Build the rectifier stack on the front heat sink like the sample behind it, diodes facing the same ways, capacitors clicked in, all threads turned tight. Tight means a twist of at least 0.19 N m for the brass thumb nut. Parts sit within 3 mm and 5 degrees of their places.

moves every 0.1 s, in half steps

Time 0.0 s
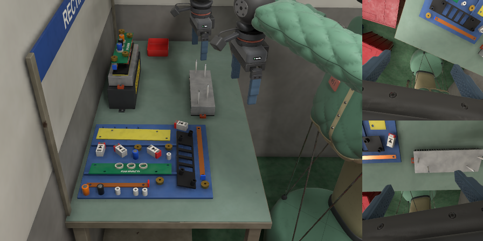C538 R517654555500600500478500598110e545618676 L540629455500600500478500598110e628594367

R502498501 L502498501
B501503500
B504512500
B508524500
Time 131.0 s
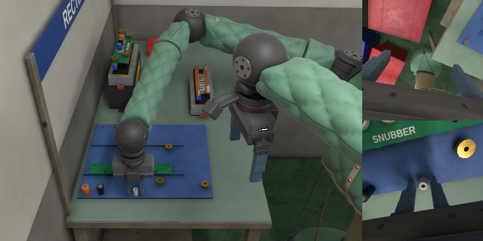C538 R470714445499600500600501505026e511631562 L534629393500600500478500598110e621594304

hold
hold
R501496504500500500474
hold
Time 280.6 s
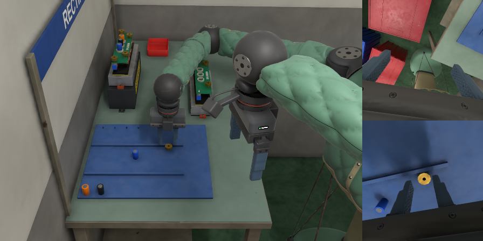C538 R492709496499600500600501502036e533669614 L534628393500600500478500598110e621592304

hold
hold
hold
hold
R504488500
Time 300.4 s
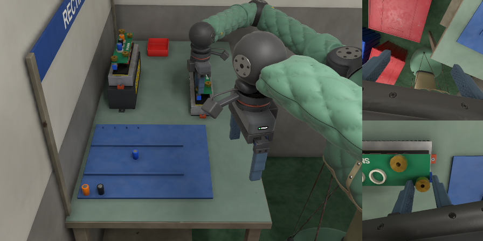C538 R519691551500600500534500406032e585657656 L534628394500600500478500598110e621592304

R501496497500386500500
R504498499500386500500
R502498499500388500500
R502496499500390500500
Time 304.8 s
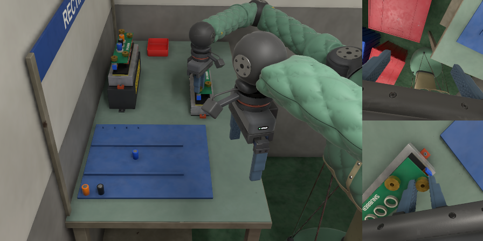C538 R519691551500600500451500413022e585657656 L534628394500600500478500598110e621592304

R501498497500608500500
R502498499500610500500
R502498499500612500500
R502498499500608500500e490498497
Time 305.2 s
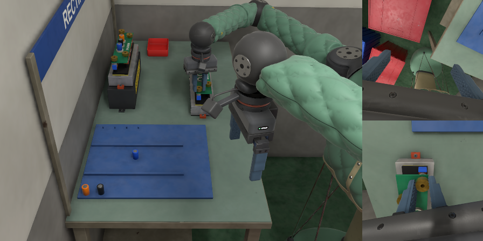C538 R519691551500600500401500484022e585657656 L534628393500600500478500598110e621592304

R502498499500592500500
R501498497500570500500
R501498497500538500500
hold
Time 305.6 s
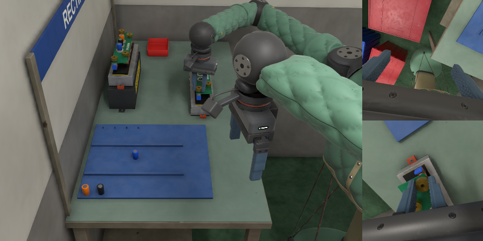C538 R519691551500600500404500527022e585657656 L534628394500600500478500598110e621592304

hold
R502498499500500500510
hold
hold
hold
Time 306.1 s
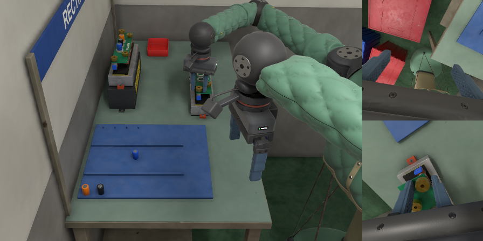C538 R518692551500600500404500527032e585657656 L534629393500600500478500598110e621592304

hold
R503496497500482500500
R503496497500456500500
R504496499500428500500
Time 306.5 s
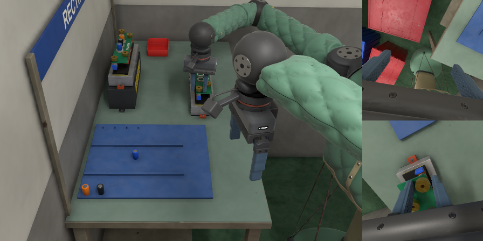C538 R519691551500600500401500512032e585657656 L534628394500600500478500598110e621592304

R502496499500406500500
R502496499501394502500
R502498499501390502500e490498495
R504498499502388499500
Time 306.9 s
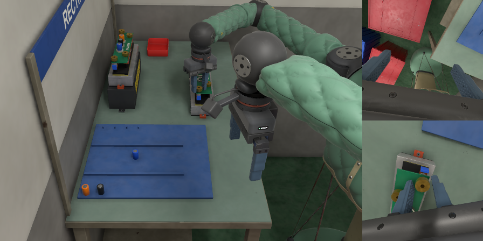C538 R519691551500600500413500451032e585657656 L534628394500600500478500598110e621592304

R502496499502388499500
R501496497500390500500
R502496499500390500500
R504498499500390500500
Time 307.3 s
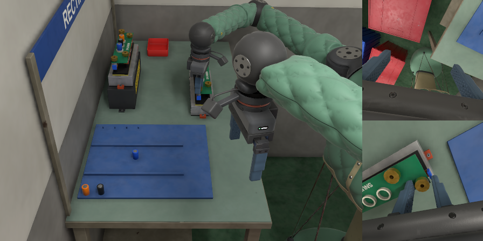C538 R518691551500600501487501401032e585657656 L534628393500600500478500598110e621592304

R504498499500390500500e493500498
R502496499500390500500
R502496499500390500500
R501496497500390500500
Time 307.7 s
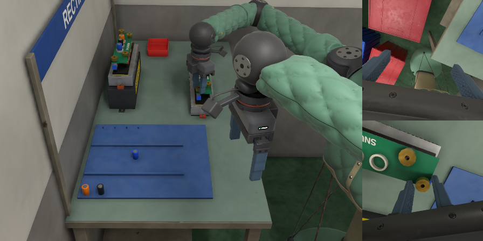C538 R519691551500600500563500423032e585657656 L534628393500600500478500598110e621592304

R501496497500390500500
R502496499500390500500e490496497
R504498499500390500500
R504496499500390500500
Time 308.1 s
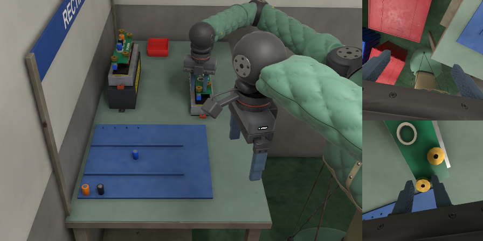C538 R518691551500600500600500492032e585657656 L534628394500600500478500598110e621592304

R504498499502388499500
R502496499502388499500
R502496499500390500500
R502496499500390500500
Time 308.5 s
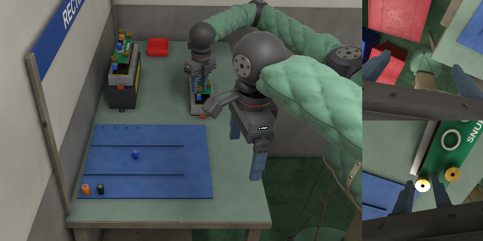C538 R519691551500600500574500567032e585658656 L534628393500600500478500598110e621592304

R502498499500390500500
R501498497500388500500e490498497
R502496499500388500500
R504496499502398499500
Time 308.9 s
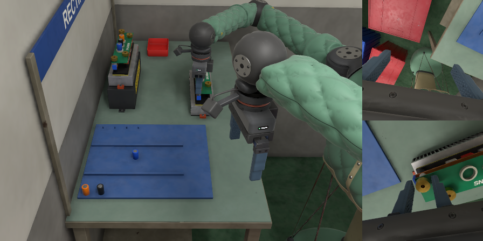C538 R518691551499600500502500600032e585657656 L534628394500600500478500598110e621592304

R504498499502418499468
R501496497500446500500
R502496499500476500500
hold
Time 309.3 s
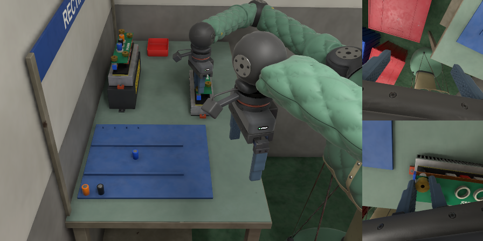C538 R519692551500600500461500592023e585658656 L534628394500600500478500598110e621592304

hold
R502496499500518500500
R502496499500544500500
R502496499500572500500
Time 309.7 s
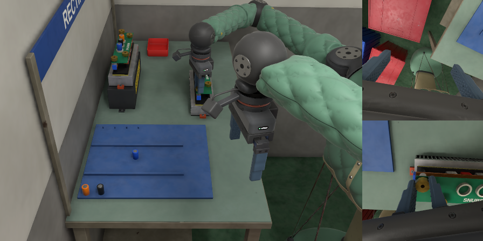C538 R519692551500600500470500595023e585658656 L534628393500600500478500598110e621592304

R504496499500594500500
R504496499500606500500
R504496499501608502500e493498498
R504496499501612502500
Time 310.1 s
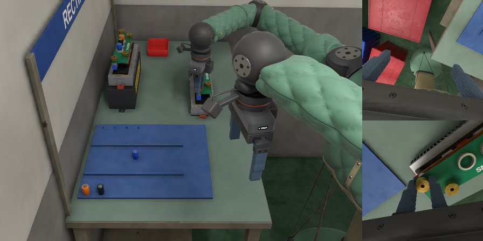C538 R519692551500600500547500588023e585658656 L534628394500600500478500598110e621592304

R503496497500610500500
R502496499500610500500
R502496499500612500500
R502496499500608500500
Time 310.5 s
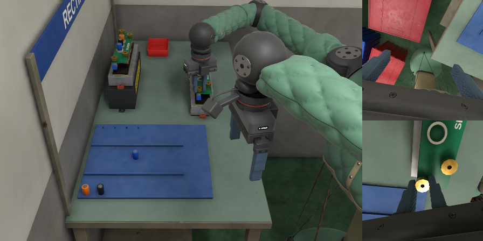C538 R519692551500600500597500526022e585658656 L534628393500600500478500598110e621592304

R502496499500610500500e493498498
R502496499500612500500 Le487508501
R502496499501612502500
R502496499501610502500
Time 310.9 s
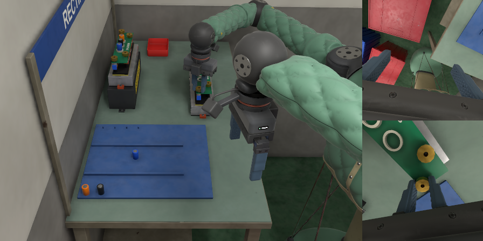C538 R519692551500600500585500448022e585658656 L534629393500600500478500598110e621592303

R502496499501610502500
R502496499501612502500e493498498
R502496499501612502500
R504496499501610502500
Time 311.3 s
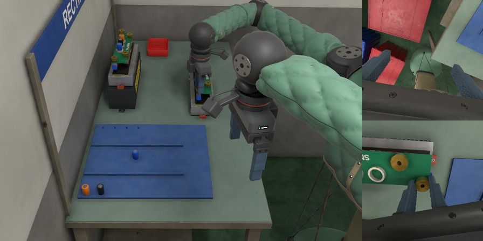C538 R518692551500600500520500402022e585657656 L534628394500600500478500598110e621592303

R504496499500610500500
R504496499500612500500
R504496499500610500500
R504496499500610500500e490498497
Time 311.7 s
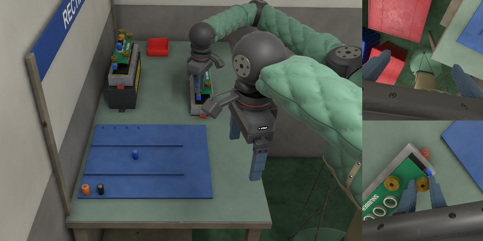C538 R519692551500600500443500418022e585657656 L534628394500600500478500598110e621592303

R503496497500612500500
R503496497500612500500
R503496497500610500500
R501496497501598502500
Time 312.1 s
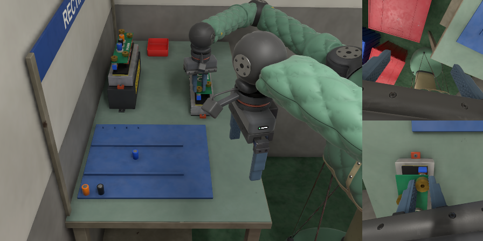C538 R519692551500600500403500475022e585657656 L534628394500600500478500598110e621592303

R501496497501582502500
R501496497500554500500
R501496497500524500500
hold
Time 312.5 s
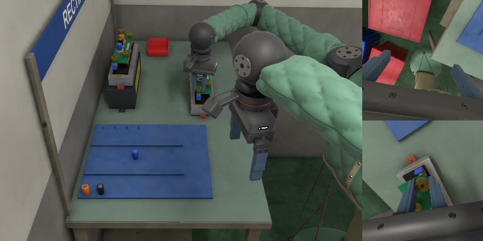C538 R519692551500600501403500526022e585657656 L534628394500600500478500598110e621592303

hold
R501496497500498500510
hold
hold
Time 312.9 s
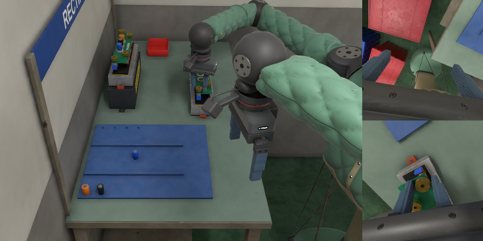C538 R518692551500600501403500526032e585657656 L534628393500600500478500598110e621592303

hold
R504498499501494502500
R504496499500470500500
R502496499500442500500e495496498 Le491504504
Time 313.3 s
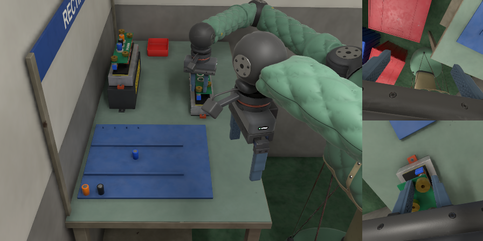C538 R519692551500600501402500517032e585657656 L534628393500600500478500598110e621592303

R502496499500414500500
R502496499500396500500
R504496499500390500500
R502496499500388500500
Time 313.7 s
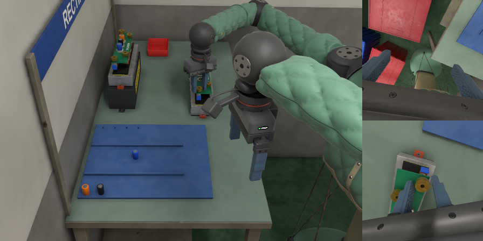C538 R519692551500600500414500449032e585657656 L534628393500600500478500598110e621593303

R502496499500388500500
R502496499500386500500
R504496499500390500500e490498497
R504496499500388500500
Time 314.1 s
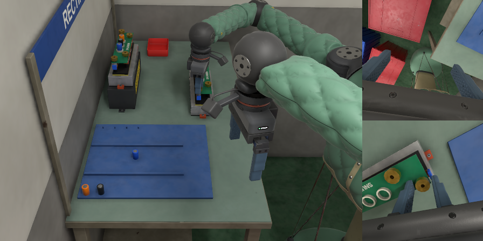C538 R519691551500600500488500401032e585657656 L534629394500600500478500598110e621593303

R501496497500386500500
R501498497500390500500
R502496499500388500500
R504496499500388500500
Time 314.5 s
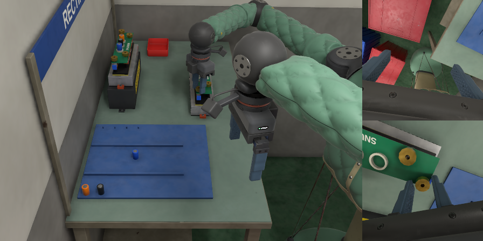C538 R518691551500600500565500424032e585657656 L534628394500600500478500598110e621593303

R504496499500388500500e490498497
R502498499500388500500
R502496499500386500500
R502496499500386500500
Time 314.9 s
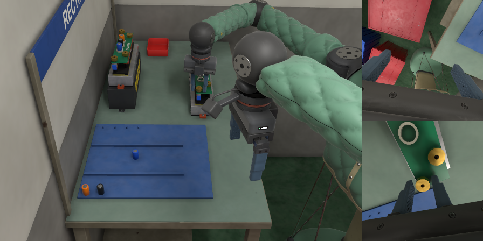C538 R519691551500600500600500497032e585657656 L534628393500600500478500598110e621593303

R502496499500390500500
R502498499500390500500
R503498497500390500500
R503496497500394500500e490498497
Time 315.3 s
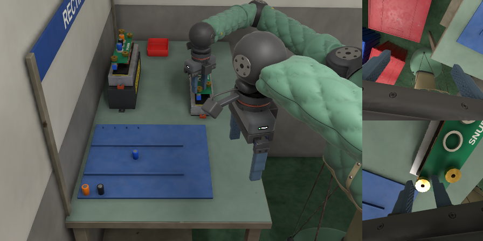C538 R519692551500600500578500563032e585658656 L534628394500600500478500598110e621593304

R502496499500408500500
R502496499500430500468
R504498499500462500500
hold
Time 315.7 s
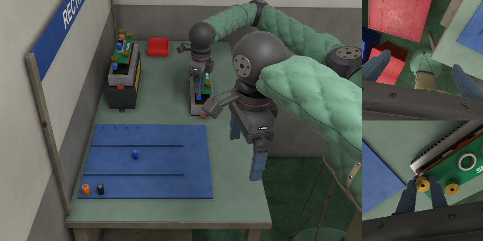C538 R519692551500600500537500593024e585657656 L534628393500600500478500598110e621593303

hold
R502496499500508500500
R502496499500530500500
R502496499500558500500
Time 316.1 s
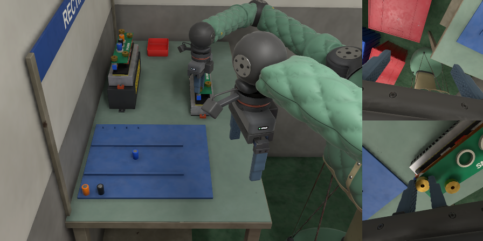C538 R519692551500600500549500587022e585657656 L534628393500600500478500598110e621593303

R502496499501586502500
R502496499500606500500
R502496499500612500500
R502496499500612500500e490498495
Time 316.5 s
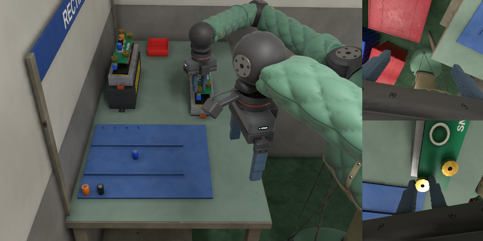C538 R519692551500600500596500529022e585658656 L534628393500600500478500598110e621593303

R501496497500616500500
R501496497500612500500
R502496499500614500500
R502496499500614500500
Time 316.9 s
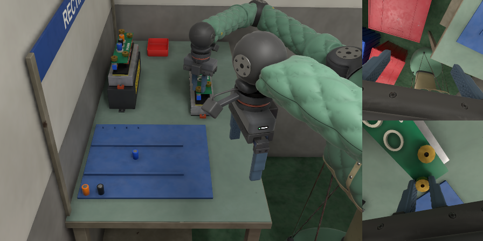C538 R519692551500600500586500449022e585657656 L534628394500600500478500598110e621593303

R502496499500614500500
R502496499500614500500e490498497
R501496497500614500500
R501496497500614500500
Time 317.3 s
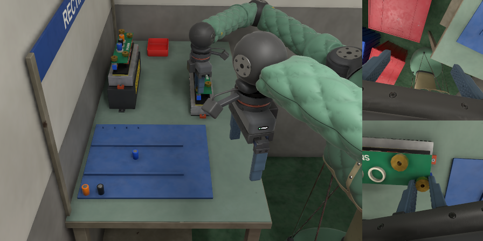C538 R519692551500600500519500402022e585657656 L534628394500600500478500598110e621593303

R501496497500614500500
R502496499500610500500
R502496499500598500500
R502496499500584500500e490498495
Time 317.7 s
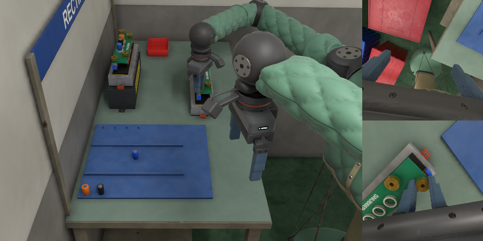C538 R519692551500600500447500415022e585658656 L534628393500600500478500598110e621593303

R502496499500572500500
R501496497500562500500
R501496497500550500500
R501496497500542500500
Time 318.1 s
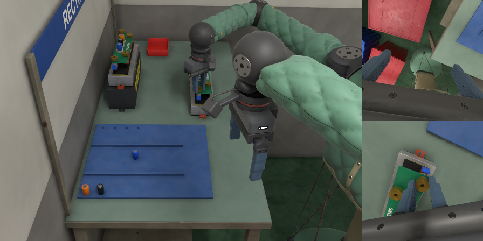C538 R519692551500600500420500440023e585657656 L534628394500600500478500598110e621593303

R503496497501536502500
R503496497501528502500
R501496497500516500500
R502496499
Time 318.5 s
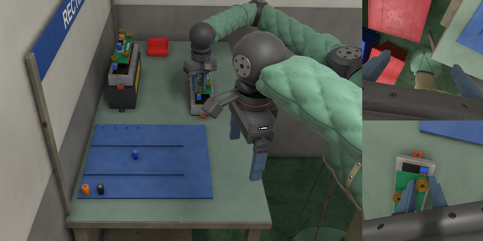C538 R519692551500600500410500457024e585657656 L534628393500600500478500598110e621593303

hold
hold
R502496499500502500510
R502496499500502500509
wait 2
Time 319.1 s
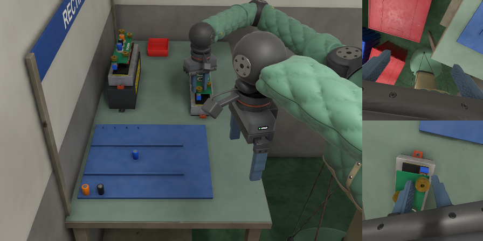C538 R519692551500600500410500457033e585657656 L534628393500600500478500598110e621593303

R503494497
R503482497
R502468499
R502460499
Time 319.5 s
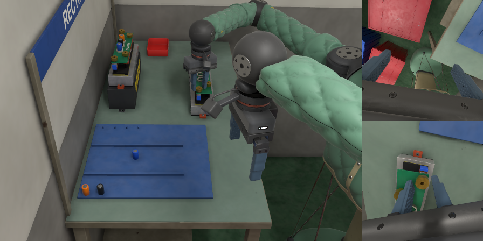C538 R518689551500600500409500458033e584657656 L534628394500600500478500598110e621593303

R504464499
R503478497
hold
R502496499
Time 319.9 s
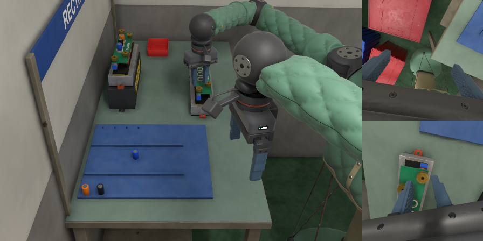C538 R519684551500600500409500458033e583656655 L534628393500600500478500598110e621593303

hold
hold
hold
Re495492498 Le489502504
hold
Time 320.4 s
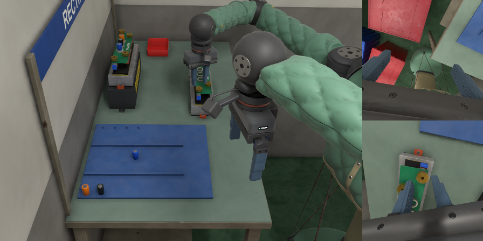C538 R519684551500600500409500458033e584655655 L534628394500600500478500598110e621593303

Re497486497 Le489502504
hold
Re497488497
hold
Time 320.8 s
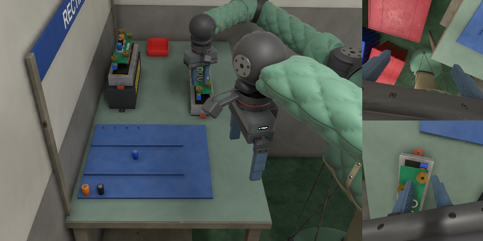C538 R519684551500600500409500458033e584653656 L534628394500600500478500598110e620593303

Re497486497
hold
Re497484497
hold
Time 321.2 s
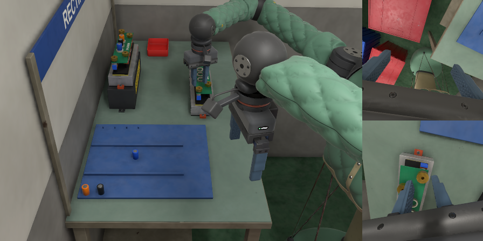C538 R519684551500600500409500458033e585650656 L534629394500600500478500598110e620593303

Re497482497
hold
Re497484499
hold
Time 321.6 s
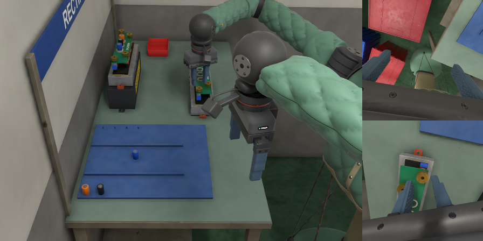C538 R519684551500600500409500458033e586648656 L534628394500600500478500598110e620593303

Re494486496
Re494484496
Re497478497
hold
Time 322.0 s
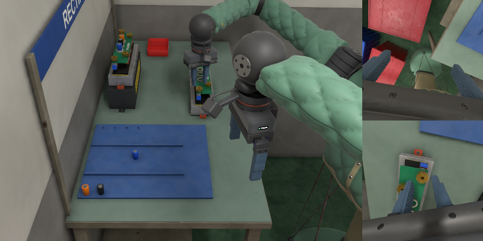C538 R519684551500600500409500458033e586645656 L534628394500600500478500598110e620593303

Re497482497
hold
Re497480497
hold
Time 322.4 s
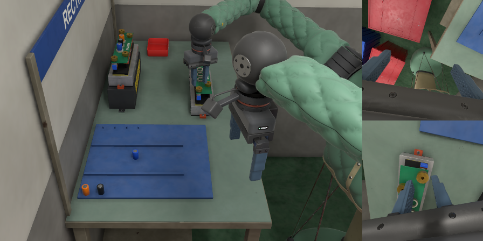C538 R519684551500600500409500458033e587642656 L534628394500600500478500598110e620593303

Re497478497
hold
Re496474495
Re495472493
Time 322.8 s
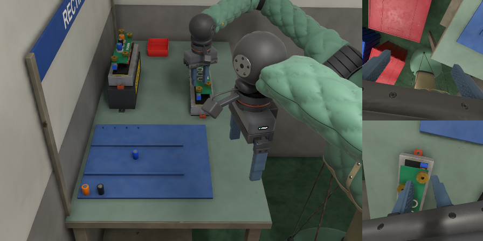C538 R519684551500600500409500458033e588639656 L534628394500600500478500598110e620593303

Re499472496
Re499476496
Re499474496
Re498470494
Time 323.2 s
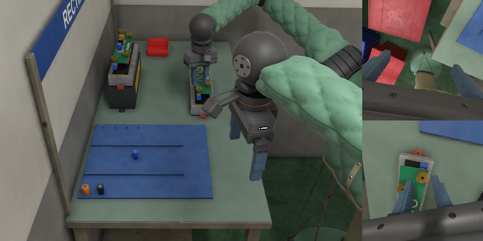C538 R519684551500600500409500458033e589634656 L534628393500600500478500598110e620593303

Re497468493
Re497466493
Re500464494
hold
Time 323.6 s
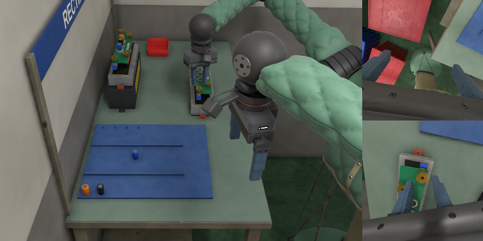C538 R519684551500600500409500458033e590629655 L534628394500600500478500598110e620593303

Re495478493
hold
hold
hold
hold
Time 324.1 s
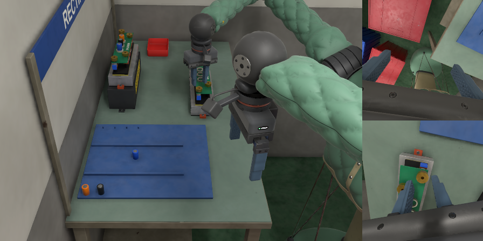C538 R519684551500600500409500458033e590627655 L534628394500600500478500598110e620593303

R500498494501496502500
R492498486501492502500e475486486
R477496468500484500500e453476473
R461496448500474500500e430464456
